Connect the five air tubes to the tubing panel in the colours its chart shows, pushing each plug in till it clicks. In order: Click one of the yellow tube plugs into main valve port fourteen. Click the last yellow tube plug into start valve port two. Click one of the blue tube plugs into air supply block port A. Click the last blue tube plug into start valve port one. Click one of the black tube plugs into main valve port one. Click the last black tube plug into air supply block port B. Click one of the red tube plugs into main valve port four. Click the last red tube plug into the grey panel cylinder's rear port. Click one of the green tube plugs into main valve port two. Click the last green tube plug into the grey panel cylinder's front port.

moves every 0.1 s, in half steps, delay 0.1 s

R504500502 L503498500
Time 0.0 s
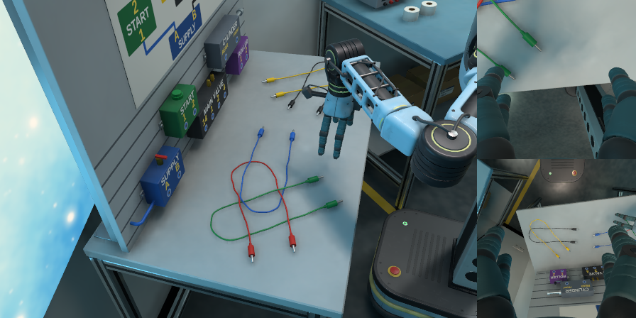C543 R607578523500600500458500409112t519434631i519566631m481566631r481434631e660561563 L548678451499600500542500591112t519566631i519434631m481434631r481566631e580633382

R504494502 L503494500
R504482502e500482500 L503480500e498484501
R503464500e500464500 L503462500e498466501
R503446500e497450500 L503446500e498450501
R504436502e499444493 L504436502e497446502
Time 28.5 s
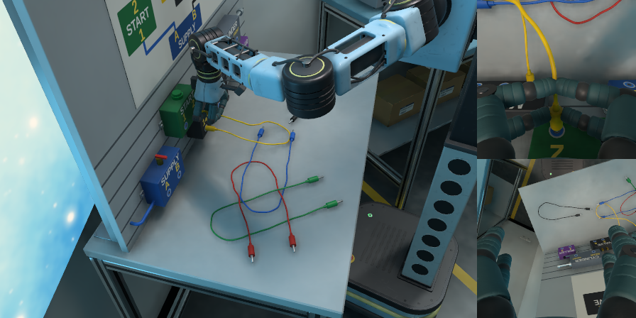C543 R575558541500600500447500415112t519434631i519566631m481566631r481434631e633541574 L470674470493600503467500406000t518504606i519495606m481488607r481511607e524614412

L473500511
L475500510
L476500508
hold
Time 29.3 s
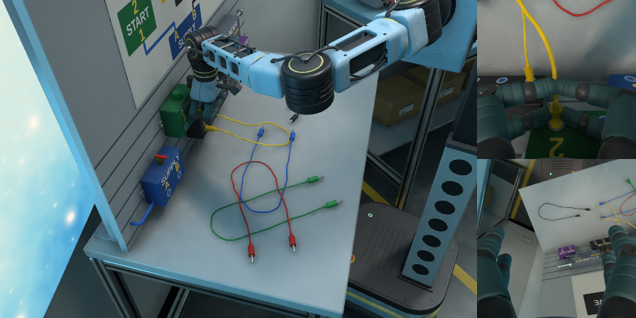C543 R577558541500600500447500415112t519434631i519566631m481566631r481434631e633541574 L467674471492600503467500406000t518504606i519495606m481488607r481511607e522614415

L489502506
L500502503
L506502501
L510502500
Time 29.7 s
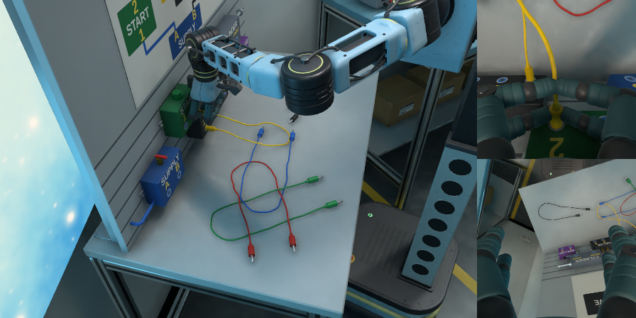C543 R576558541500600500447500415112t519434631i519566631m481566631r481434631e632541574 L468674471492600503467500406000t518504606i519495606m481489607r481511607e523613414

L510502500
hold
hold
hold
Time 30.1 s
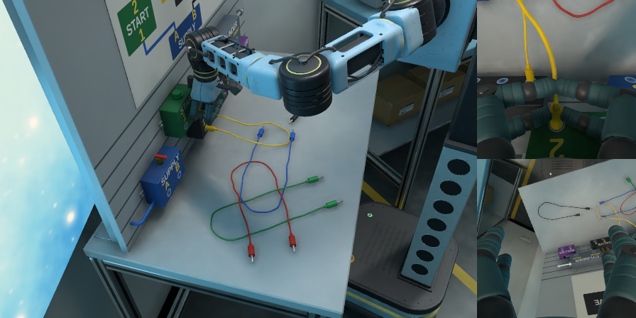C543 R574558542501600500447500415112t519434631i519566631m481566631r481434631e633541574 L468674471492600503467500406000t518504606i519495606m481489607r481511607e523613413

hold
L506502501m500523476r500477476
L504500502t500493493i500514486m500518484r500483484
Lt500506500i500499498m500504496r500496496
L506496501t500515503i500486503m500492501r500508501
L512484499t500517504i500483504m500490502r500510502
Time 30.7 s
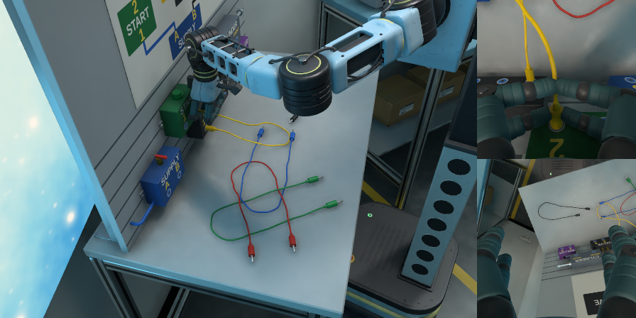C543 R575558542500600500447500415112t519434631i519566631m481566631r481434631e633541574 L468674471493600503467500406000t518506605i519495606m481488607r481512607e523613413

L523470500500502500500t500513503i500483504m500490502r500510502
L548462506499514498500t500505501i500487502m500494501r500506501
L578464515497534500500i500493501m500498501r500502501
L605488527497562500500t500499500i500501500m500501500
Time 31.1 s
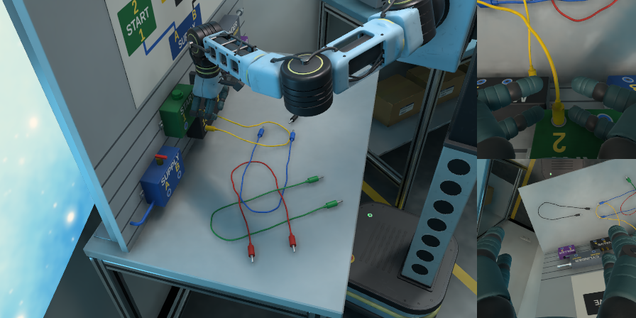C543 R574558542501600500447500415112t519434631i519566631m481566631r481434631e633541574 L471670471493600503465500406028t518522609i519478609m481479609r481521609e525612411

L626518539499586498500r500499500
L634544545499602498500m500501500r500499500
L634558548499608498500
L625574547500608497500
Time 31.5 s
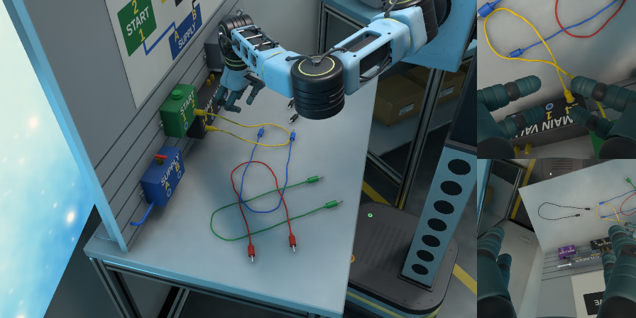C543 R575558542501600500447500415112t519434631i519566631m481566631r481434631e633541574 L491671477494600504428499431026t518521609i519478609m481479609r481521609e528611407

L612590542500608497500
L584600533500604497500
L554600521500596497500e487532525
L530584512500572497500e487522523
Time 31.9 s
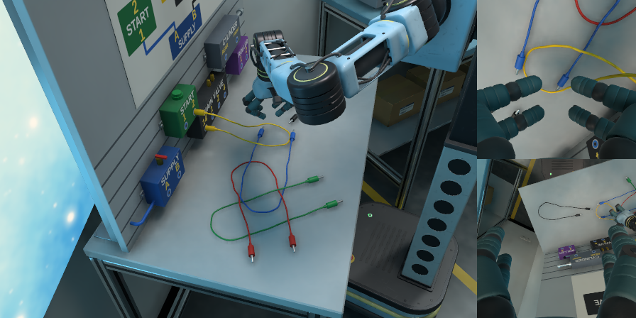C543 R575558542501600500447500415112t519434631i519566631m481566631r481434631e633541574 L510686484498600506401499489026t518521609i519479609m481479609r481521609e527616408

L512566506500544500500e491518517
L504554502500520500500
L498550501
L492542503
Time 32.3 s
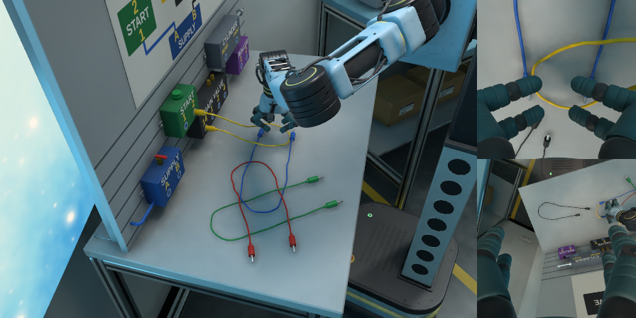C543 R575558542501600500447500415112t519434631i519566631m481566631r481434631e633541574 L513700486502600505403500523026t518521609i519479609m481479609r481521609e525620412

L485532507
L475518510
L469508512
L463502511
